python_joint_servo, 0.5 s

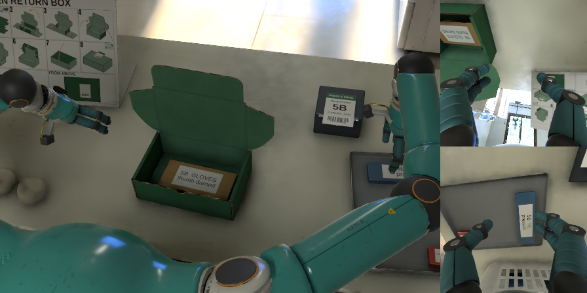R joints 93 74 -56 62 87 -96 4, 602 -453 130, -1 0 -100, 100 9 -1, 71, tips 0 -45 146, 12 43 147, -12 43 147. L joints 71 84 -25 132 77 -82 -30, 491 231 196, 48 -17 -86, 12 98 -12, 80, tips 0 49 146, 12 -48 147, -12 -48 147. Torso joints 380. Base. Camera -245 -333 1061, 63 21 -75, 25 -97 -6
right.servo_j([1.631, 1.289, -0.972, 1.077, 1.524, -1.676, 0.076])
right.gripper.move(0.071)
right.move_thumb(0.000, -0.045, 0.146)
right.move_index(0.012, 0.043, 0.147)
right.move_middle(-0.012, 0.043, 0.147)
left.servo_j([1.232, 1.469, -0.440, 2.309, 1.343, -1.424, -0.515])
left.gripper.move(0.080)
left.move_thumb(0.000, 0.049, 0.146)
left.move_index(0.012, -0.048, 0.147)
left.move_middle(-0.012, -0.048, 0.147)
torso.move(0.380)
base.move(0.000, 0.000, 0.000)

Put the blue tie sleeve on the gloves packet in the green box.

right.servo_j([1.757, 1.109, -1.011, 0.529, 1.417, -1.649, -0.333])
right.move_index(0.012, 0.044, 0.147)
left.servo_j([1.231, 1.470, -0.440, 2.308, 1.344, -1.422, -0.517])
left.move_middle(-0.012, -0.049, 0.146)
